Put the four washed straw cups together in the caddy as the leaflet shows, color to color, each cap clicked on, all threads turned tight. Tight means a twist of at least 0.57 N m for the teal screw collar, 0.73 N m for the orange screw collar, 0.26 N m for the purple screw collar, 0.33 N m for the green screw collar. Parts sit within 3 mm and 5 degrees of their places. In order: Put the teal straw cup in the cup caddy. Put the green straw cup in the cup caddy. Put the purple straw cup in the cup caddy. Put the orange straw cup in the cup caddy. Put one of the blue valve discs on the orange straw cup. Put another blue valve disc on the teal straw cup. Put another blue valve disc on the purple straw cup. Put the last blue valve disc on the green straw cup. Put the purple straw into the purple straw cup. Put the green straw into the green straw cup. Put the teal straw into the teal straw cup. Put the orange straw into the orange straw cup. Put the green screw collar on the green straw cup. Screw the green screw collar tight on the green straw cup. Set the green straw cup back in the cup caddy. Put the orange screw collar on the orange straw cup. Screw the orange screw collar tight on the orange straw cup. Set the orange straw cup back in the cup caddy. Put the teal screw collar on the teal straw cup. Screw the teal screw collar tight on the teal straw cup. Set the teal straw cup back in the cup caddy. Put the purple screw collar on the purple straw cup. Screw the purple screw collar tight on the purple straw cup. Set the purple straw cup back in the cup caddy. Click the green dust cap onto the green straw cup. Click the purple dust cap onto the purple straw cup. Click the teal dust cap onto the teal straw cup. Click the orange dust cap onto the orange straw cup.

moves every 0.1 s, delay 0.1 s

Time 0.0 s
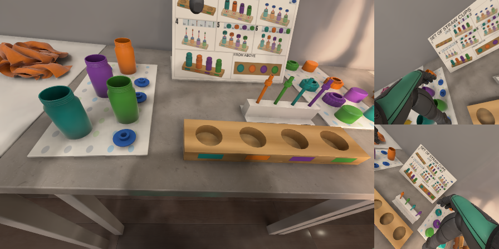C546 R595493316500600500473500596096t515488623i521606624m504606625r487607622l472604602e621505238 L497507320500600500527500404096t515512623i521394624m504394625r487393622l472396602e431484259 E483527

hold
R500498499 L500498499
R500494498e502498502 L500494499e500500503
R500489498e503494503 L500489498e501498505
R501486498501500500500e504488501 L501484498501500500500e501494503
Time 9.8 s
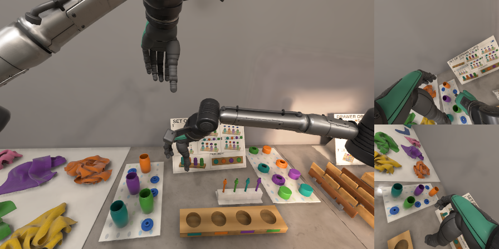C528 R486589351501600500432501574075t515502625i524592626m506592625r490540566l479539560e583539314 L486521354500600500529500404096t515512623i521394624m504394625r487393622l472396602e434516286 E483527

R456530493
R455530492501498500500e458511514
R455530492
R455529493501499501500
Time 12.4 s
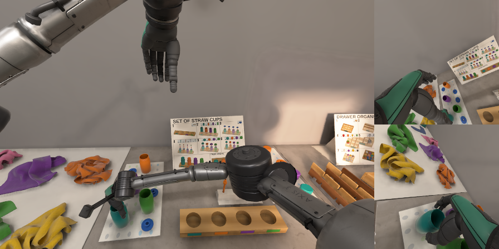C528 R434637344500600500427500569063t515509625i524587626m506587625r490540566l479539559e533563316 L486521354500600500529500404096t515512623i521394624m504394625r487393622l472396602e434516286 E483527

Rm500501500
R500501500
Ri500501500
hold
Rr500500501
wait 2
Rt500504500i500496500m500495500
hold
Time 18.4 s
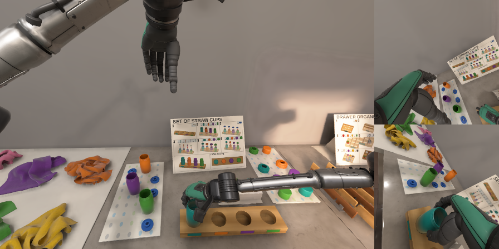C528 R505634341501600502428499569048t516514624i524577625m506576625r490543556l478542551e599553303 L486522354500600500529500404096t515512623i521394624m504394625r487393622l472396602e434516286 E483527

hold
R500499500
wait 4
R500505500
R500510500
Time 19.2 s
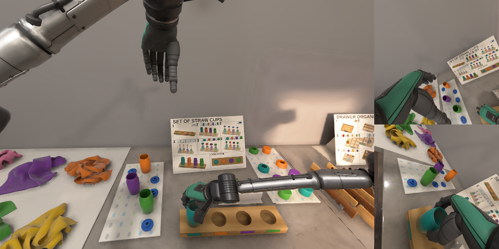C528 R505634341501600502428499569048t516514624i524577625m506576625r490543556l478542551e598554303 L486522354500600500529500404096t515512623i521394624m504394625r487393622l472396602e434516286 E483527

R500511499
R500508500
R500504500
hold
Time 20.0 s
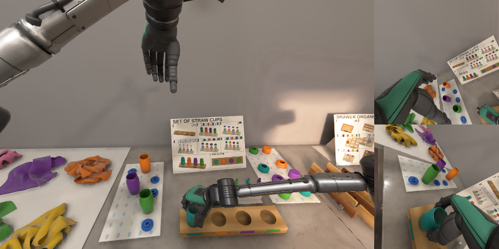C528 R505639341501600502428499569049t516513624i524577625m507576626r490543556l478542551e597555303 L486522354500600500529500404096t515512623i521394624m504394625r487393622l472396602e434516286 E483527

Rt500499500i500501500m500501500
Rt500499500i500502500m500502500
Rt500498500i500502500m500502500
Rt500495500i500506500m500507500r500499501l500499501
Rt500494500i499507500m500509500r500499502l500500503
Rt500497500r500498506l501498505
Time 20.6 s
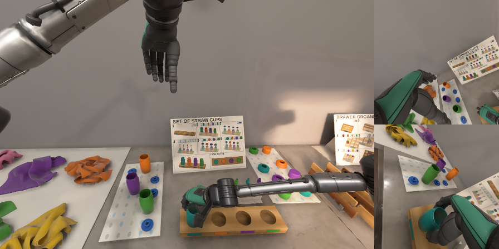C528 R505639341501600502428499569059t515508625i524583626m507582626r490542556l478541552e598555303 L486522354500600500529500404096t515512623i521394624m504394625r487393622l472396602e434516286 E483527

Rr500499504l500499503
Rr500497504l501498504
Rr500498503
Rr500499503l501499503
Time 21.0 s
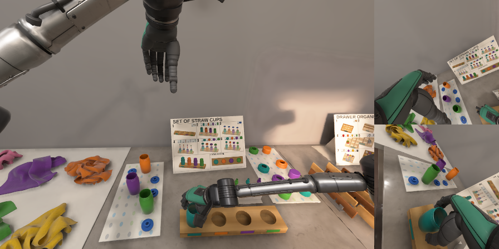C528 R505639341501600502428499569066t515506625i523587626m507587626r490540562l478539557e598555303 L486522354500600500529500404096t515512623i521394624m504394625r487393622l472396602e434516286 E483527

hold
Rm500499500r500500502
R500499500r500500502l500500501
R500493500r500501501
R500486500r500501501
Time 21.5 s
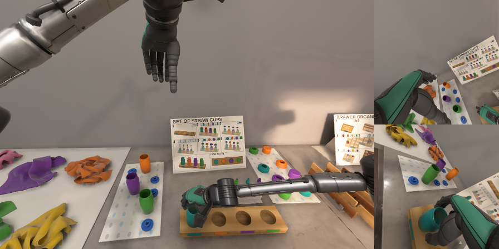C528 R505638341501600502427499569065t515506625i523587626m507587626r490539565l479539560e598555303 L486522354500600500529500404096t515512623i521394624m504394625r487393622l472396602e434516286 E483527

R500476500
R498469501t500497500i500503500m500503500e504484500
R486469504t500495500i500506500m500506500e494487508
R473474508499500500500
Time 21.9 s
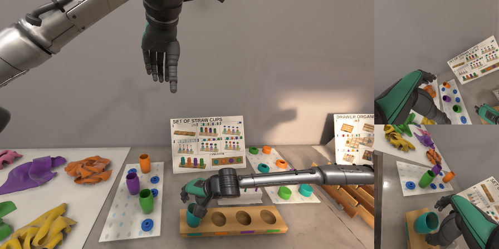C528 R503626342501600503428499569071t515504625i524589626m507589626r490540566l479539560e598550304 L486522354500600500529500404096t515512623i521394624m504394625r487393622l472396602e433516286 E483527

R461482512
R453488516
R450493516
R451495516500500501500e453500522
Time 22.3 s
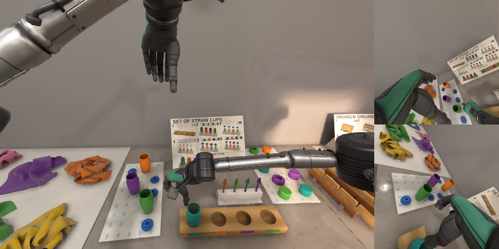C528 R484620348501600501427500569076t515502625i524592626m507592626r490540566l479539560e582550314 L486522354500600500529500404096t515512623i521394624m504394625r487393622l472396602e434516286 E483527

R452498515499500501500
R452500515
R457504513
R465507512
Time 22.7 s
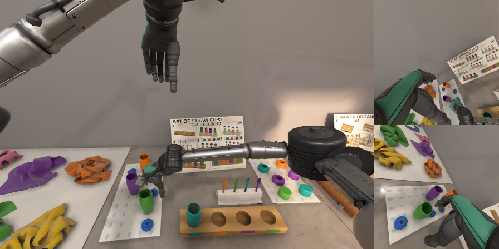C528 R466620354501600500427501569076t515501625i524592626m507592626r490540566l479539560e567551320 L486522354500600500529500404096t515512623i521394624m504394625r487393622l472396602e434516286 E483527

R477509508
R487510505
R495507502
hold
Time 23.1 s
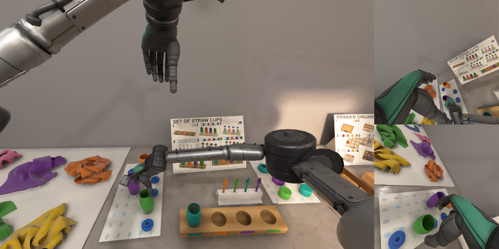C528 R457624357501600500427501569076t515501625i524592626m507593626r490540566l479539560e555554321 L486522354500600500529500404096t515512623i521394624m504394625r487393622l472396602e434516286 E483527

hold
hold
hold
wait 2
R501505500t500504500i500496500m500496500
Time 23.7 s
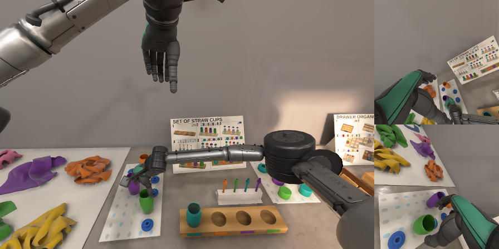C528 R457624357500600501427500569076t515501625i524592626m507592626r490540566l479539560e555554321 L486522354500600500529500404096t515512623i521394624m504394625r487393622l472396602e434516286 E483527

R502511500
R502518499i500496500
R501523499t500505500m500498499l500500499e496509498
R500524500t500501500l501500500e494509498
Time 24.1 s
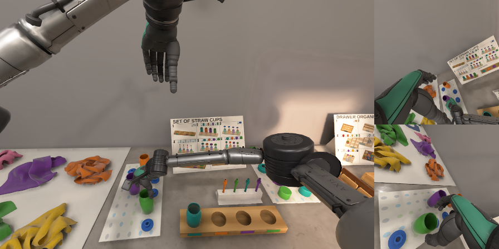C528 R457630357501600500427500569069t515505625i523588626m507589626r490540566l479539560e554558320 L486522354500600500529500404096t515512623i521394624m504394625r487393622l472396602e434516286 E483527

R500521500t500505500i500498500m500497499
R500517500t500499500i501500500m500500501
R500511500500500500500i501500500m500501501
R500505500i500501500m500501500
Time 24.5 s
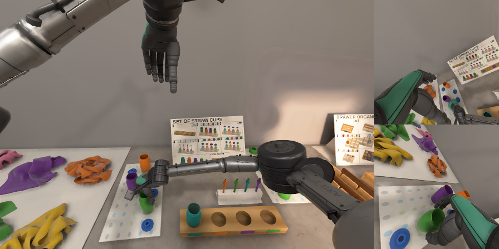C528 R457638357501600500427500569064t515508625i524587626m507587625r490540566l479539560e552561319 L486522354500600500529500404096t515512623i521394624m504394625r487393622l472396602e434516286 E483527

hold
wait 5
Rt500504500i500496500m500495500
hold
Rt500504500i500496500m500495500
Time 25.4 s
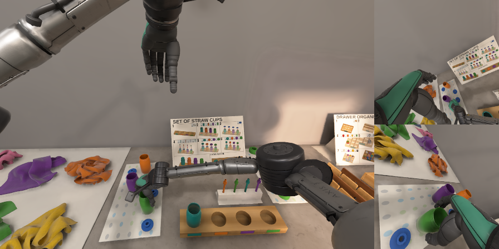C528 R457639357500600500427500569063t515508625i524586626m507585625r490540566l479539560e552562319 L486522354500600500529500404096t515512623i521394624m504394625r487393622l472396602e434516286 E483527

Rt500504500i500496500m500495500
Rt500504500i500496500m500495500
R500500499t500504500i500495500m500495500
Rt500504500i500495500m500495500
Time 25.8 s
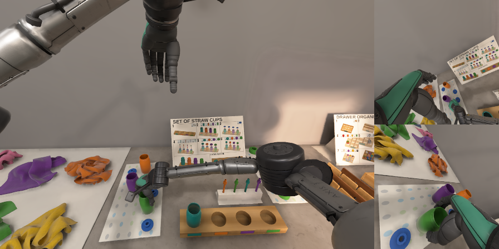C528 R457639357500600500427500569053t516512625i524581626m506579625r490540566l479539560e552562319 L486522354500600500529500404096t515512623i521394624m504394625r487393622l472396602e434516286 E483527

Rt499499500i500495500m500501500
Rt500505500i500498500m500498500
Rt500514498i499495499m500495498r500500497l500500498
Rt502523496i499492498m499490497l500500497
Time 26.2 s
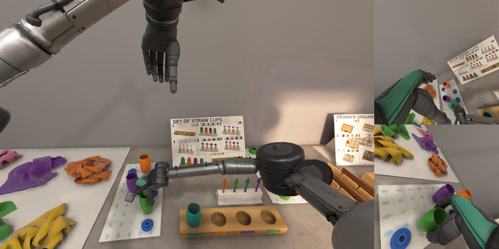C528 R457639357500600500427500569052t515511625i524578626m507578625r490540566l479539560e552562319 L486522354500600500529500404096t515512623i521394624m504394625r487393622l472396602e434516286 E483527

Rt502523496i499490498r500500497
Rt501522496i499488498m500488498r500500497l501500497
Rr500500497
Rr500500497l501501498
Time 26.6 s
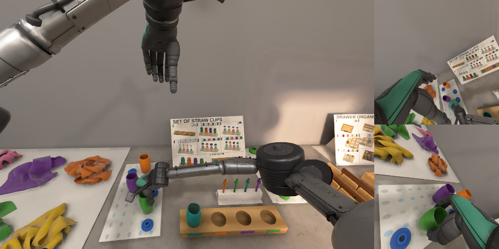C528 R457639357501600500427500569049t516515624i524579625m506578625r490540562l479539556e552562319 L486522354500600500529500404096t515512623i521394624m504394625r487393622l472396602e434516286 E483527

Rt501522496r500500497l500500498
hold
R500497500r500501497l500500498
R500491500
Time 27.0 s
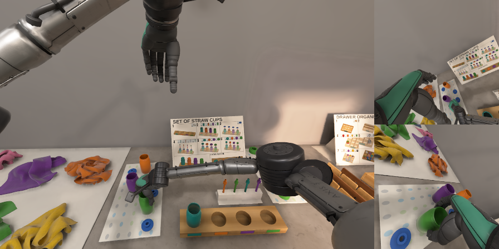C528 R457639357501600500427500569049t516514624i524578625m506577625r491540559l479539553e552562319 L486522354500600500529500404096t515512623i521394624m504394625r487393622l472396602e434516286 E483527

R500484500
R500478500r499501499l500501499
R500478500
R500482500
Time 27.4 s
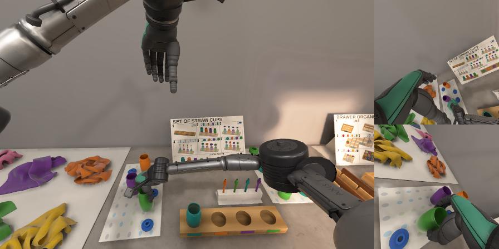C528 R457632357500600501427500569049t516514624i524578625m506577625r490541557l479540552e554558320 L486522354500600500529500404096t515512623i521394624m504394625r487393622l472396602e434516286 E483527

R500488500r500502499l500501499e501491502
hold
hold
R500500500
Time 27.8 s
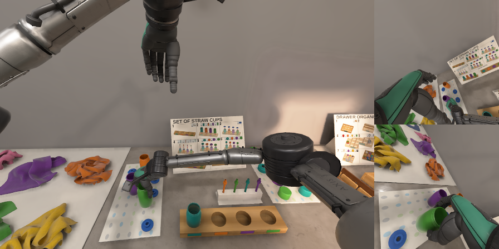C528 R457628357501600500427500569049t516514624i524578625m506577625r490543556l478541551e554556321 L486522354500600500529500404096t515512623i521394624m504394625r487393622l472396602e434516286 E483527

hold
B502499496
B507498485
B513495469
B520492453
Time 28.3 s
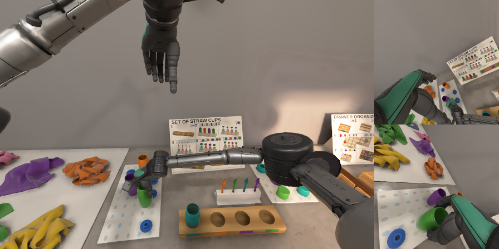C528 R457628358501600501427500569049t516514624i524578625m506577625r490543556l478541551e556556322 L486521354500600500529500404096t515512623i521394624m504394625r487393622l472396602e435517290 E483527

B525489442
B528488435
L502501503500500500500 B528488432
B527488434
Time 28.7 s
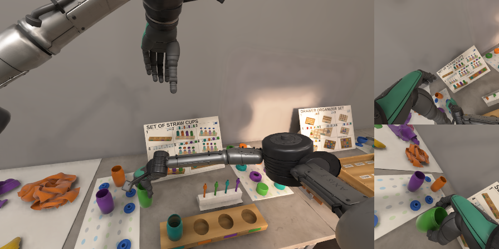C528 R457628357501600500427500569049t516514624i524578625m506577625r490543556l478541551e554556320 L486522354500600500529500404096t515512623i521394624m504394625r487393622l472396602e434516286 E483527

B525489441
B520492452
B514495466
B507497482
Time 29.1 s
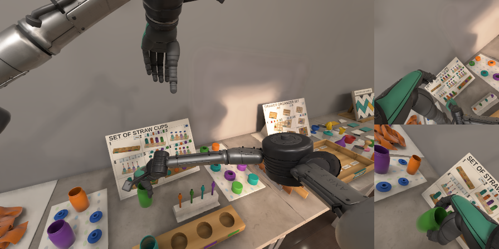C528 R457628357500600500427500569049t516514624i524578625m506577625r490543556l478541551e555556320 L486522354500600500529500404096t515512623i521394624m504394625r487393622l472396602e434516287 E483527

hold
hold
hold
hold
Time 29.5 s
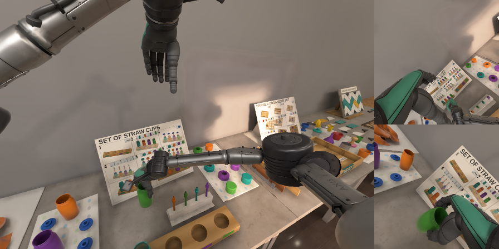C528 R457628357500600500427500569049t516514624i524578625m506577625r490543556l478541551e554556321 L486522354500600500529500404096t515512623i521394624m504394625r487393622l472396602e433517287 E483527

hold
hold
hold
hold
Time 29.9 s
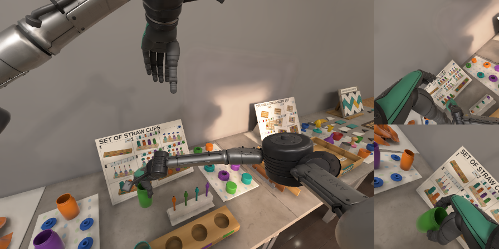C528 R457628357501600500427500569049t516514624i524578625m506577625r490543556l478541551e554556320 L486522354500600500529500404096t515512623i521394624m504394625r487393622l472396602e433517286 E483527

R500499498
R499497493
R499495486
R501492476500498500500
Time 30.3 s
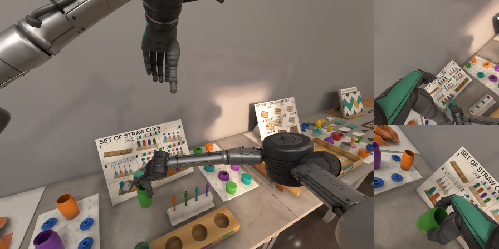C528 R457628356500600500427500569049t516514624i524578625m506577625r490543556l478541551e554556321 L486522354500600500529500404096t515512623i521394624m504394625r487393622l472396602e433517286 E483527

R505489467500497500500
R514487461500495500500
R524487458500492500500e531491497
R534489462500490500500e539488494
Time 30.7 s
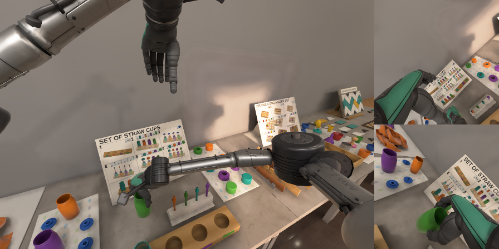C528 R461623340500600501423499564049t516514624i524578625m506577625r490543556l478541551e565554320 L486522354500600500529500404096t515512623i521394624m504394625r487393622l472396602e434517286 E483527

R540492467499488500500
R545494472499487499500
R548496477499487499500
R550498483499487500500
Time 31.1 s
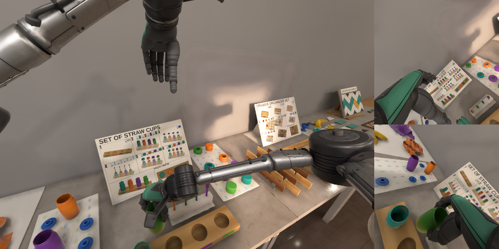C528 R479619327500600501413499550048t516514624i524578625m506577625r490543556l478541551e585549313 L486522354500600500529500404096t515512623i521394624m504394625r487393622l472396602e433516286 E483527

R552500488500487500500
R554502493500487499500e546487464
R554503498499487499500e541487462
R553505505499487500500e534491462
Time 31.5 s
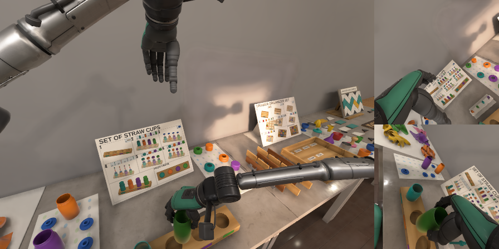C528 R498619322500600502406499535048t516514624i524578625m506577625r490543556l478541551e601546302 L486522354500600500529500404096t515512623i521394624m504394625r487393622l472396602e433516286 E483527

R551507511500488500500
R548509519500489500500
R544511525499491500500
R534511530500494500500
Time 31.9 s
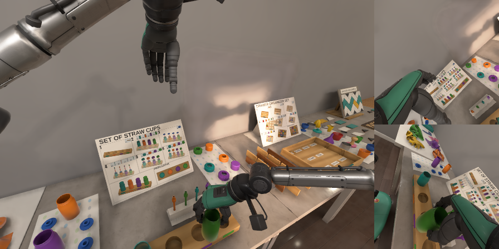C528 R520623326500600501401499517048t516514624i524578625m506577625r490543556l478541551e613544287 L486522354500600500529500404096t515512623i521394624m504394625r487393622l472396602e433517286 E483527

R523511531500496499500
R514509525500497499500
R507505518
R503503508
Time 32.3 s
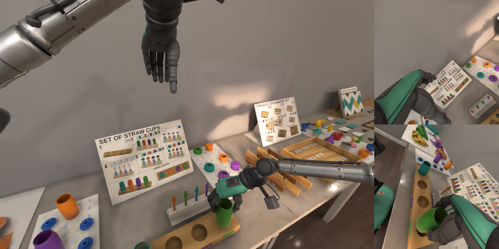C528 R531627338499600501401499510048t516514624i524578625m506577625r490543556l478541551e612544288 L486522354500600500529500404096t515512623i521394624m504394625r487393622l472396602e433517286 E483527

hold
hold
hold
hold
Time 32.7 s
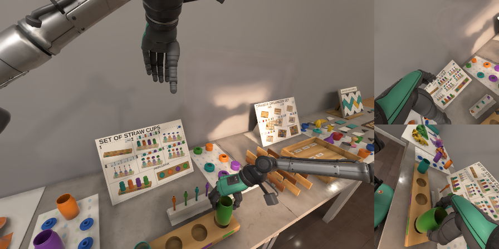C528 R532628341500600501400500510048t516514624i524578625m506577625r490543556l478541551e612545289 L486522354500600500529500404096t515512623i521394624m504394625r487393622l472396602e433517286 E483527

hold
hold
R500499500
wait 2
R500505499502500500500
R500511499503500501500
